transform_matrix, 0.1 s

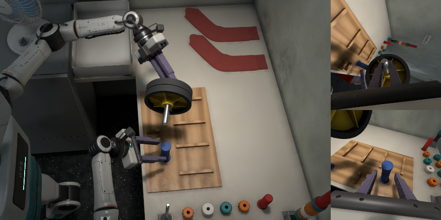R 556 110 92, 75 13 -64, 17 -99 0, 58. L 622 290 256, 44 -80 -41, 53 -14 84, 18. Base. Camera 478 -386 1303, 9 48 -87, 99 -13 3
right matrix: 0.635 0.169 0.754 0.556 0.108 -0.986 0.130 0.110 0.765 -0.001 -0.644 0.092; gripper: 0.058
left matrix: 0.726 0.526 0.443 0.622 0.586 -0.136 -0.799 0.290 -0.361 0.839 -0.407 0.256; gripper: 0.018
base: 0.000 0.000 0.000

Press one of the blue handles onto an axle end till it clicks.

right matrix: 0.633 0.173 0.755 0.574 0.108 -0.985 0.135 0.114 0.767 -0.004 -0.642 0.064
left matrix: 0.726 0.527 0.442 0.621 0.580 -0.123 -0.805 0.290 -0.370 0.841 -0.395 0.259; gripper: 0.000
